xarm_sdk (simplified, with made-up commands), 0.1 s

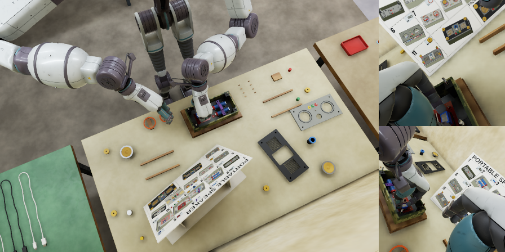R 440 -236 192, -1 0 -100, 82 57 0, 119, tips 21 -14 152, 30 130 154, 6 130 155. L 486 -56 48, -9 -2 -100, -100 -3 9, 8, tips 22 -38 153, 24 -76 155, 9 -56 80. Base. Camera 861 -262 1185, -29 12 -95, 41 91 -1
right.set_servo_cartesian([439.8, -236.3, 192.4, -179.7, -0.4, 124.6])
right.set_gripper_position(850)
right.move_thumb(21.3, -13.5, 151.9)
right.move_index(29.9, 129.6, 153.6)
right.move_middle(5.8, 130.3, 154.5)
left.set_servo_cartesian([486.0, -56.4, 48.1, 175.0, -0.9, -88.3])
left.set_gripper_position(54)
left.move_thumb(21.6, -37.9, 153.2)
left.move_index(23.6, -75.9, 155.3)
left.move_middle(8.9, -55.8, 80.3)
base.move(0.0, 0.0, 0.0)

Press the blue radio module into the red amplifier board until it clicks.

right.set_servo_cartesian([439.8, -236.1, 192.4, -179.8, -0.5, 124.6])
right.move_thumb(21.3, -13.4, 152.0)
right.move_index(30.0, 129.5, 153.6)
right.move_middle(5.7, 130.2, 154.5)
left.set_servo_cartesian([485.9, -57.8, 47.8, 175.2, 2.7, -86.0])
left.set_gripper_position(0)
left.move_thumb(22.2, -44.6, 151.9)
left.move_index(24.6, -70.1, 153.9)
left.move_middle(8.9, -56.2, 80.1)
base.move(0.0, -0.1, 0.0)
